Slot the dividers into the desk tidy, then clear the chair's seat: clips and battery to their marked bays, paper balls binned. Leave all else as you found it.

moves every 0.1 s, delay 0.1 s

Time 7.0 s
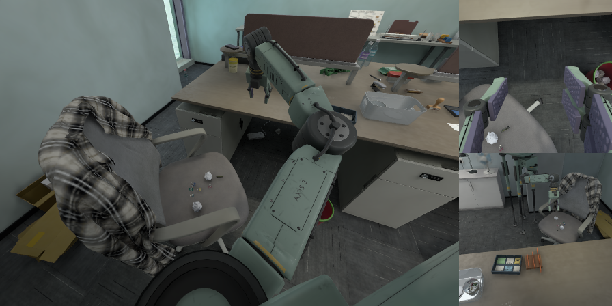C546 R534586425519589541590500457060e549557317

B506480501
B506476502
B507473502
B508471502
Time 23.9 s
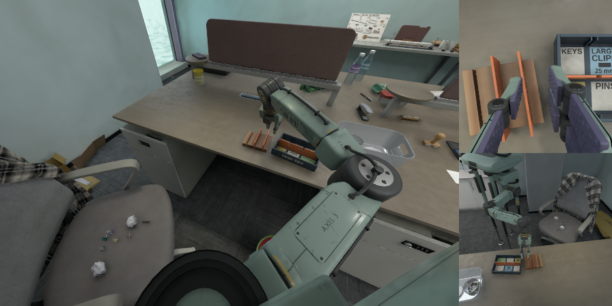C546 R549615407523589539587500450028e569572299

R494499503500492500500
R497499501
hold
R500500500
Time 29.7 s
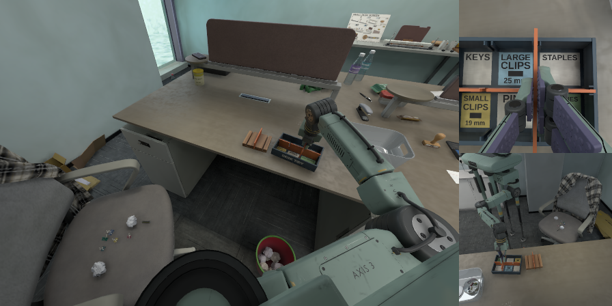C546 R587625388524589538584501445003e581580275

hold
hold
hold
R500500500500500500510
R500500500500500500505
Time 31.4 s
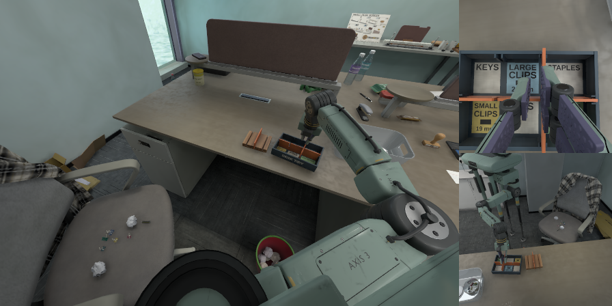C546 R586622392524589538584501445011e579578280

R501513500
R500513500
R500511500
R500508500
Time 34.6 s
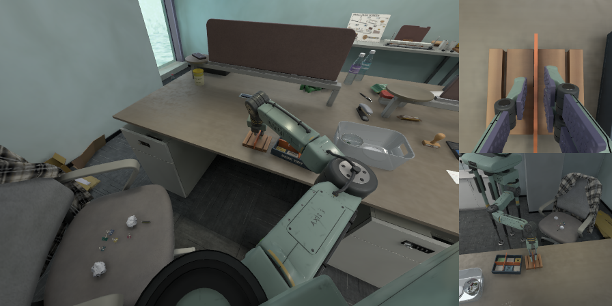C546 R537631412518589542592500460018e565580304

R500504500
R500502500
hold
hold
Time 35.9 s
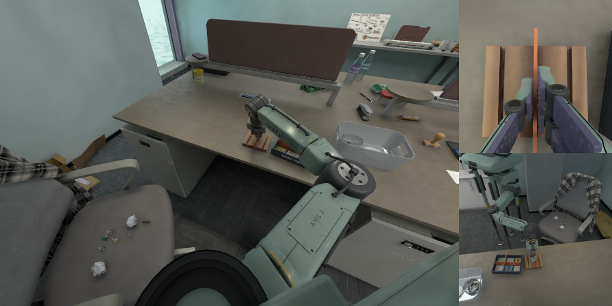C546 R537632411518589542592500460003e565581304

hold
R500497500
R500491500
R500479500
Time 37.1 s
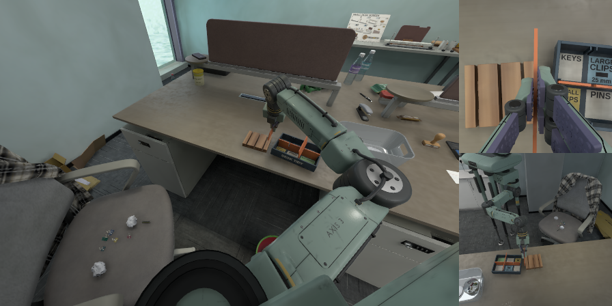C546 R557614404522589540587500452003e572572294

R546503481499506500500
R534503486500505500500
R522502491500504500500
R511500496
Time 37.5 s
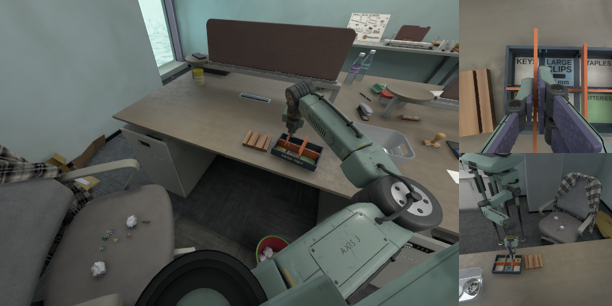C546 R572615398524589538584501446003e576573287

hold
hold
hold
R499505500
R499509500
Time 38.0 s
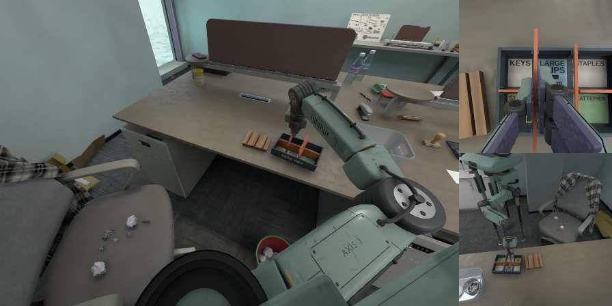C546 R573615397525589538584500445003e576573286

R499515500
R499518499
R499518499
R499515500
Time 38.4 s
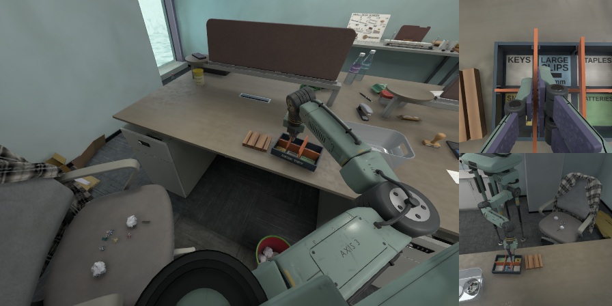C546 R573622397525589538583500445003e577577286

R499510500
R500507500
hold
hold
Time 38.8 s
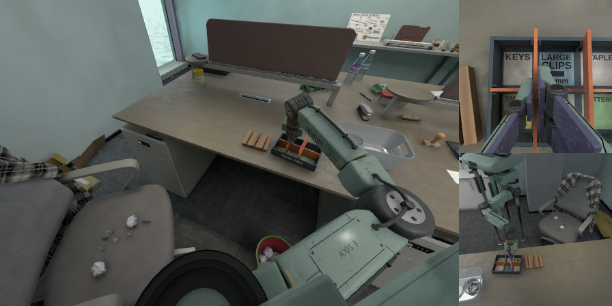C546 R573625397525589538584500445003e577579286

hold
hold
R500500500500500500510
R500500500500500500505
hold
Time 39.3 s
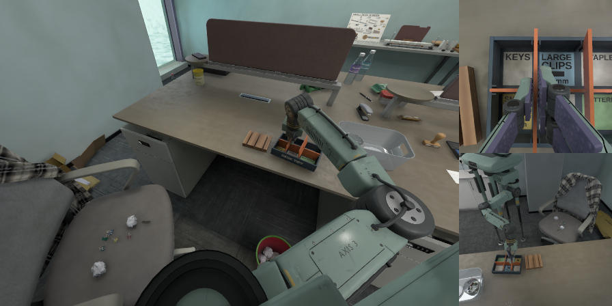C546 R573625397525589538584500445012e577579286

hold
R500498501
R503485505
R505473510e496483507
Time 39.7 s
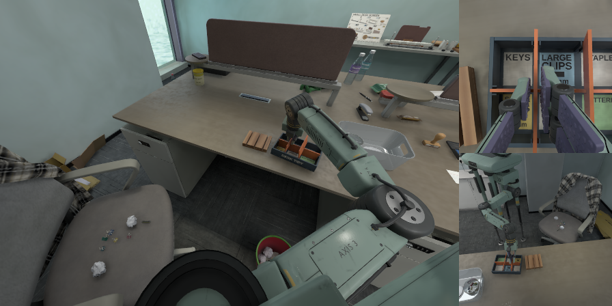C546 R573623398525589538584500445011e576578286

R501479510
R495493508
R494507504
R498510502
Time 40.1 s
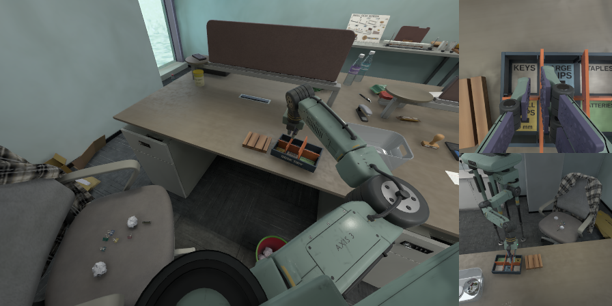C546 R573620401524589538583500445011e575576290

R500511500
R500512500
R500513500
R500513500
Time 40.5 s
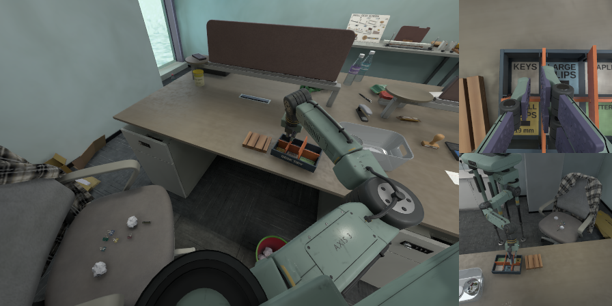C546 R572625401525589538584500445011e575578290

R500513500
R500512500
R500508500
hold
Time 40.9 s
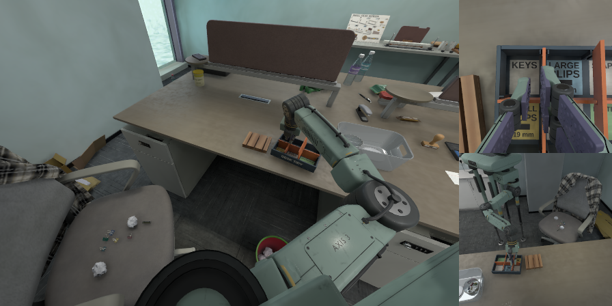C546 R573628402525589538584500445011e575581290

hold
R500500500
R499492500
R496479499500499500500
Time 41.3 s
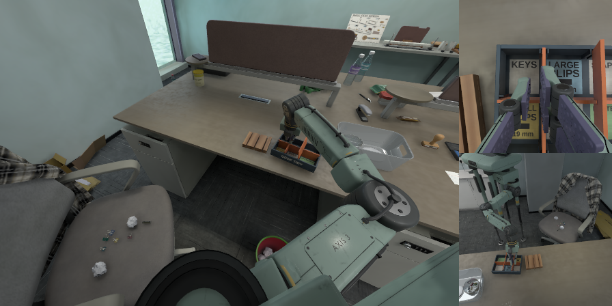C546 R572627401525589537583500445011e575580289

R490469496501498500500
R477473490500496501500
R463484485499493501500e503492494
R451494482499491501500e503494493
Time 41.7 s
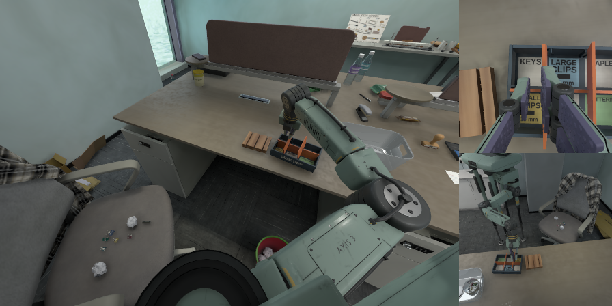C546 R563617397522589539587501450011e576576288

R448498480499490501540e503496493
R446501478499490501540
R445499478499489501540
R445500477499489502540
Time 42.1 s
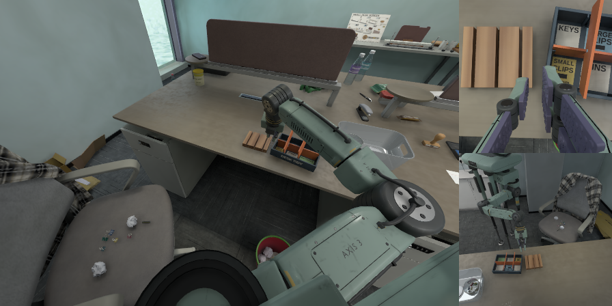C546 R541615389516589542593501464022e576574286

R446500478500489502540e499499502
R444500478500489501540
R445500479500490501540
R446500479500490501540
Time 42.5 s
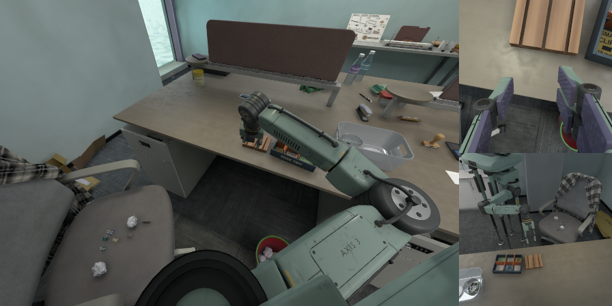C546 R518616380508589544597502478057e575575288

R445499478501489501540
R446500479501489501540e491496516
R447501480501489501537e487495520
R446504482500488500500
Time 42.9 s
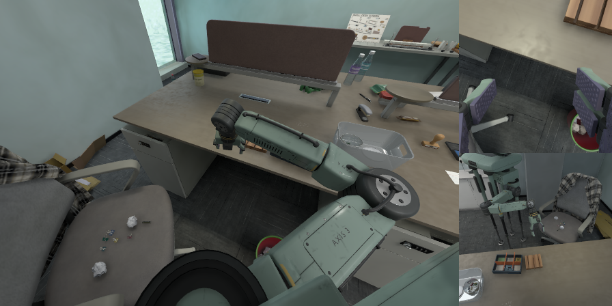C546 R495616371500589546600503494092e571574295

R445508484500487500500
R446512486500487500500
R445514486500486500500
R445514484500485500500
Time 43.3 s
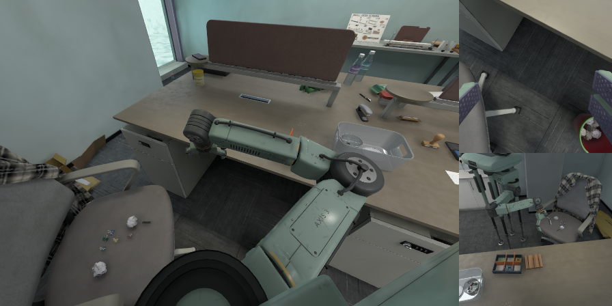C546 R472620364492589546599502513112e562576308

R447514481499485500500e474502527
R449514478499485500500
R449515476500485500500
R451515474500485500500
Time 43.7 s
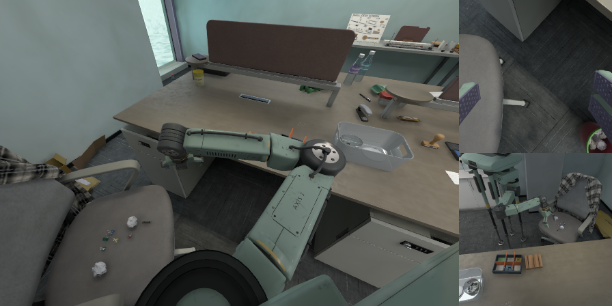C546 R448627354482589542593502536112e550577319

R451515472500485500500
R452514473500486500500
R450515473499486500500
R448514476499487500500
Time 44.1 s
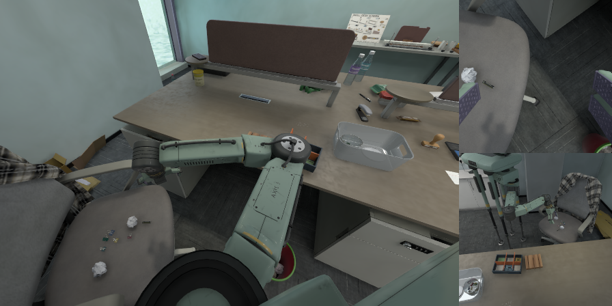C546 R429633344475589538585501553112e534581329

R449514478500488499500e452503519
R447514478500487500500e450503517
R448514479500487500500
R449514479500488500500
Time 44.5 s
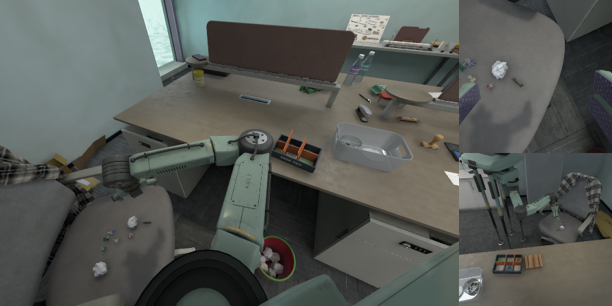C546 R407638335470590532574501567112e514582336

R448512479500488500500
R448514478500487501500
R448514479500487501500
R449514480501488501500
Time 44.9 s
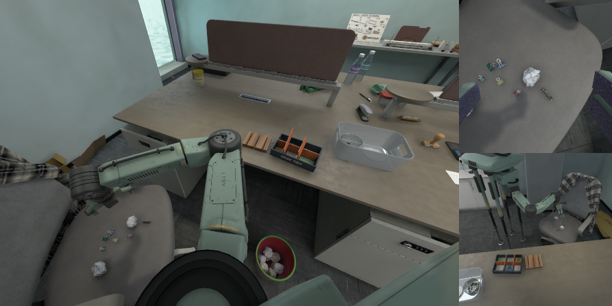C546 R385644325465590526560501580112e493586338

R453513481501489501500
R465509486501492501500
R476506491501494501500
R489502496
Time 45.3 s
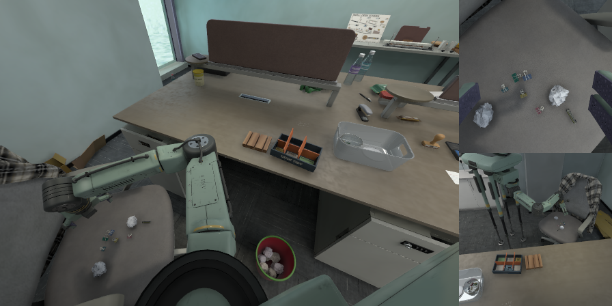C546 R370648319461589523550499587112e478588336

R497501499
hold
hold
hold
R502503500499502500460e500498500
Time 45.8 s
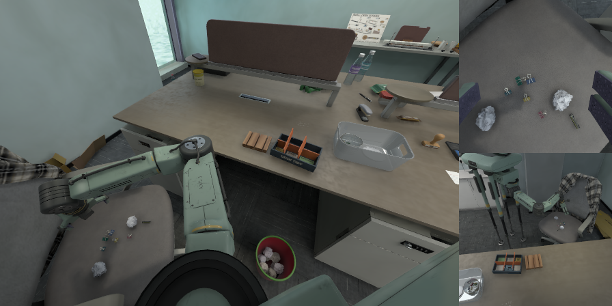C546 R369648319461589523549500587112e478589336

R503507500499506499460
R506513499498511498460
R509519498498514497460
R510522498498516496460
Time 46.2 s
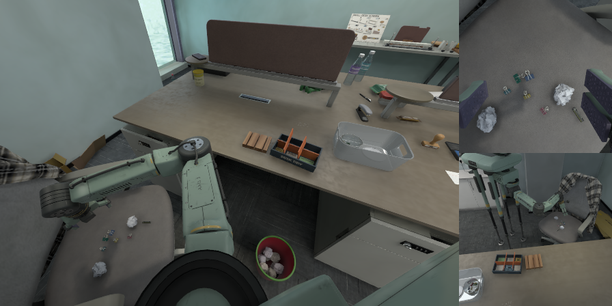C546 R371654319466591526561500579090e476591335

R510524498497518496460
R510524498496518497460
R511524498496518497460
R510523498497518497500
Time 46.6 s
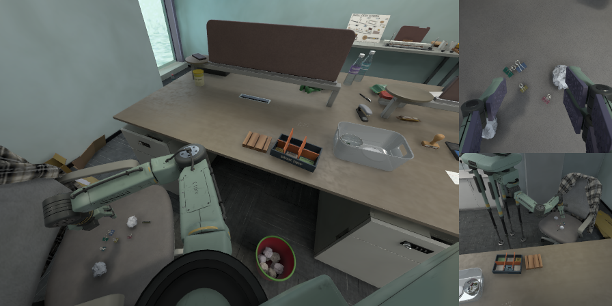C546 R376664318478593528579501561054e473597334

R510524498496518497500
R510524497496518498500
R511524498496518498500
R510523497496518498500
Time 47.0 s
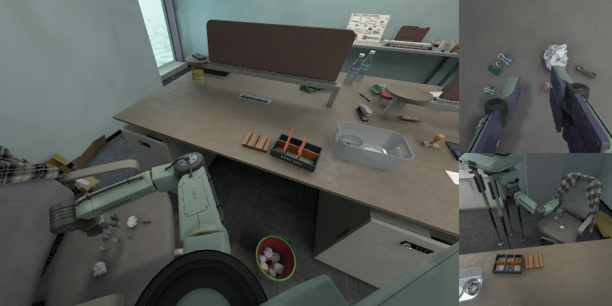C546 R380674317488596527593500538032e471605331

R510523498495518498500
R510522497495517499500e501514495
R510521498496516499500
R507516498497512499500
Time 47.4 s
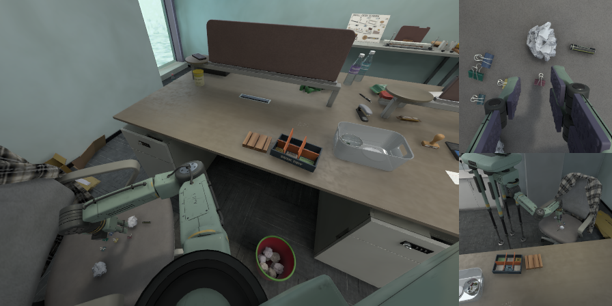C546 R385684315498598522599500511032e472611329

R504511499498508500500
R502504499499504500500
hold
hold
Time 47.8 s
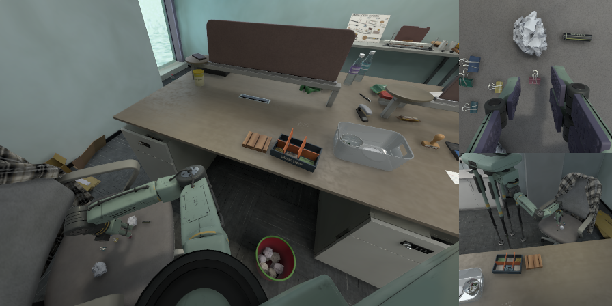C546 R385686315499598521600500506032e472614328

hold
R499504500500501500496
R499509500500502500500
R500516500500503500500
R500520501500503500500
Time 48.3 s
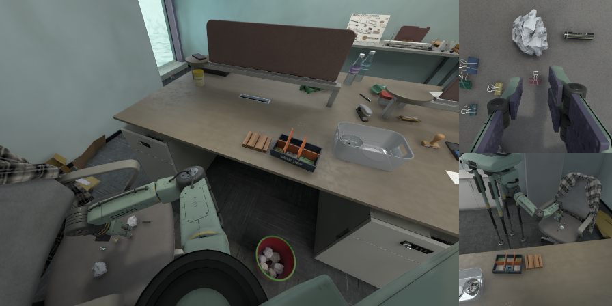C546 R385690315500598521600500503028e471616327

R500520500500502500500
R500518500
R500513500501501500500
R500507500
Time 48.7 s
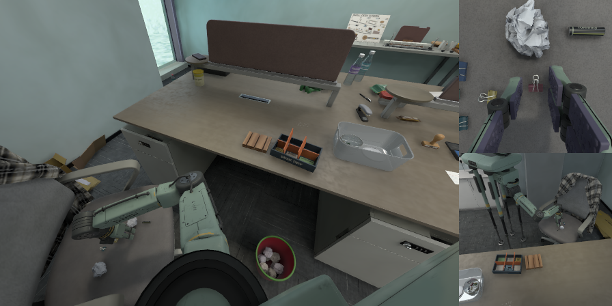C546 R385697315500598521600499501028e471619325

R500503500
hold
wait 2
R500500500
R500502500
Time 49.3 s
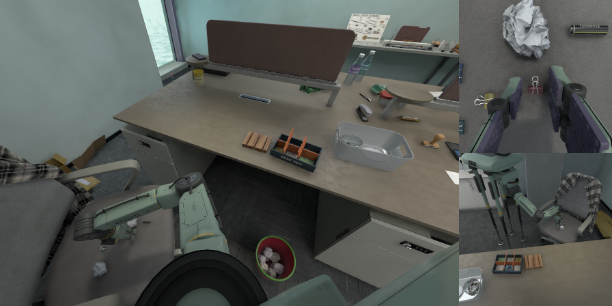C546 R385698315500598521600500500028e471619325

R500504500
R500505500
R500504500
R500500500
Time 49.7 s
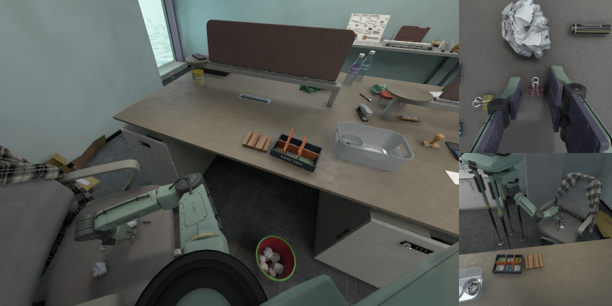C546 R385699316500598521600500500028e470620324

hold
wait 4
R500500500500500500472
hold
hold
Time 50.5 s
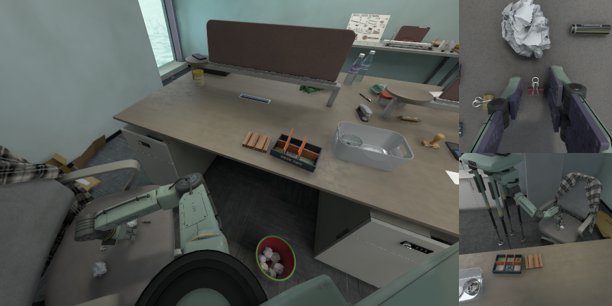C546 R385699315500598521600500500021e471620324

hold
hold
hold
hold
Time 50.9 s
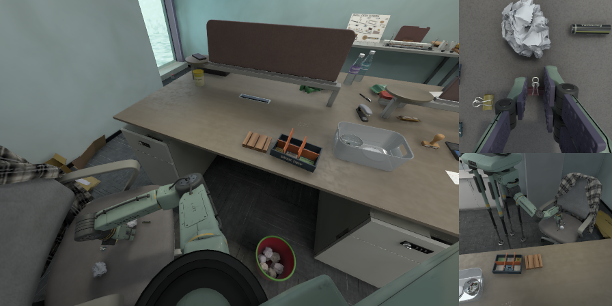C546 R385699315500598521600500500017e471620324

hold
hold
hold
R500494500
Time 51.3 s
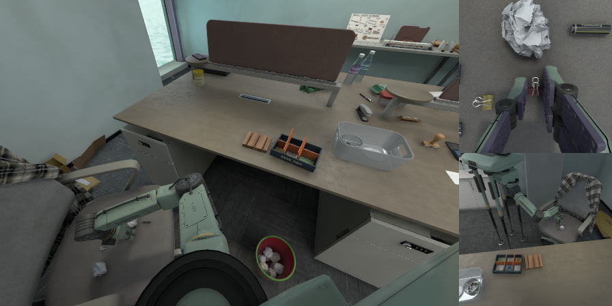C546 R385699315500598521600500500017e471620324

R500486500
R503475502500500501500
R509467504500501502500
R520464509501502503500
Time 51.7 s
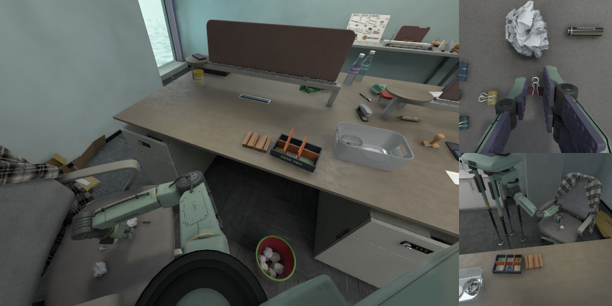C546 R386692316499598522600501500016e474617327

R531467514503503504500
R539469518504504505500
R544471520504504506500e555485510
R546471521503504506500e559485506
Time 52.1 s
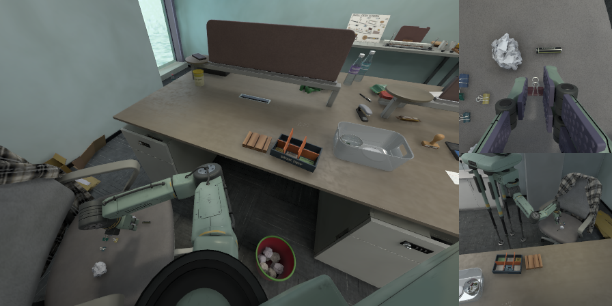C546 R400678322493596526600508496016e494612332

R546471521503504506500e560487500
R545471521504504506500e560487495
R545471522504504506500e561485491
R544472521503504507500
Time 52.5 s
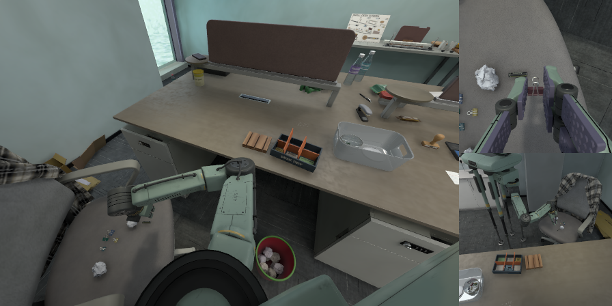C546 R419665331485594532598519491016e519606330

R545471522503504507500
R544472522503504505500
R544472524503504503500
R544471526503505501500
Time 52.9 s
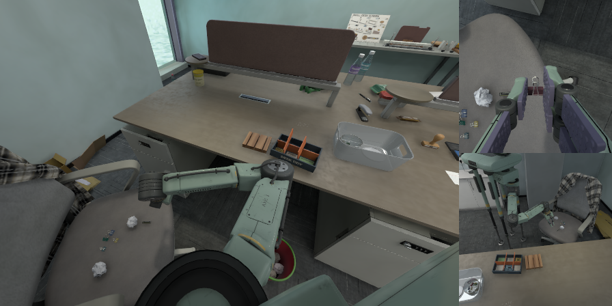C546 R438653340479590537595528487016e544600321

R543471527502506499500
R542472526502507497500
R544472525502507496500
R546472522501506496500
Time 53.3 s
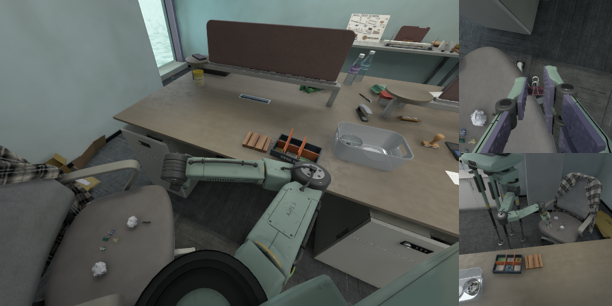C546 R456641351484589542594527479016e557591312

R547472520501506496500
R548472518501506496500
R549473517501506496500
R550477516500506497500e520482473
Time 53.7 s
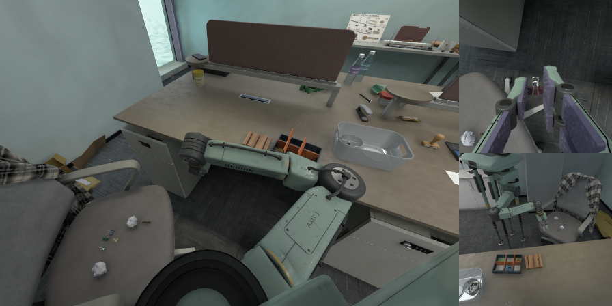C546 R479627360493589544593522471016e567583301

R551482516499506497500
R552489518497506497500
R553496521496505497500
R553500523496505498500
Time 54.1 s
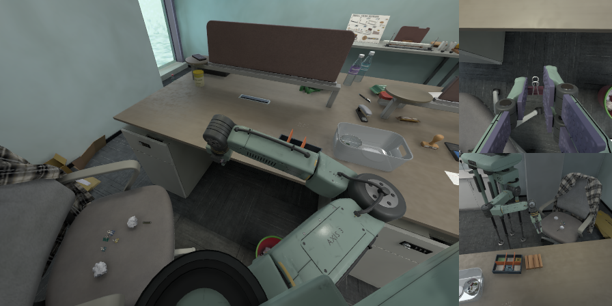C546 R498623367499591542591518463016e574580291

R554502523496505498500
R554502523495505497500e505495491
R553501523495505497500e503493495
R554501524496505497500e502494498
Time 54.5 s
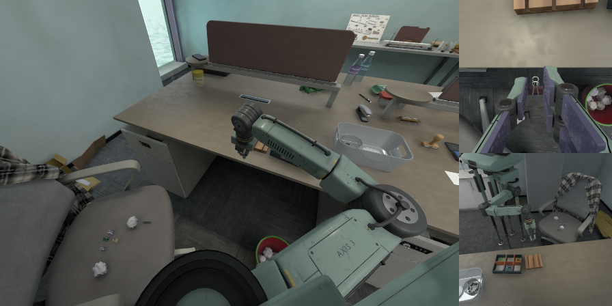C546 R521623376505594535589512456016e576578287

R553501523496504497500
R554502523496505497500
R553501524496505497500
R551501523496505497500
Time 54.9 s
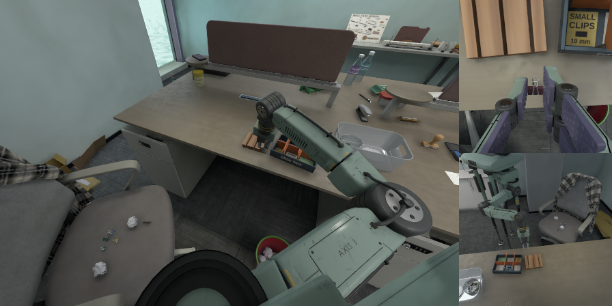C546 R543624386510595528586506450017e575578288

R548501522497504497500e493491513
R536501516498503497500
R523499511499502498500
R511499506
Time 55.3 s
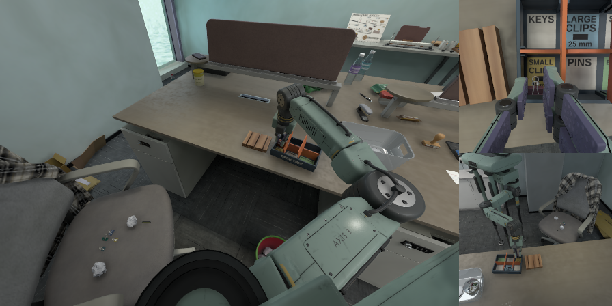C546 R561623394514596523584501445016e573574292

hold
hold
hold
hold
